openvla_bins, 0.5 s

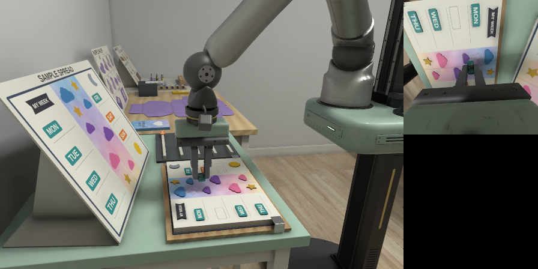R -2 86 654, -1 94 33, -99 4 -15, 15. Base. Camera 356, 1 -94 -33

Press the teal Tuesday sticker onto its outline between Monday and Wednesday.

156 161 66 128 128 128 25 128 128 128
